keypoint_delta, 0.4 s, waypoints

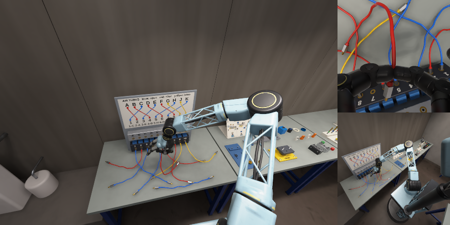R -51 792 613, -22 97 9, -97 -23 6, 0, tips 0 -11 157, 30 94 176, 0 7 159, -30 94 176. Base. Head -9 36. Camera 1004, 0 58 81, 100 0 0

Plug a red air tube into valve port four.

R445601556494500493486496483t500515490i500500500m500475482r500500500 B500500500 E499500
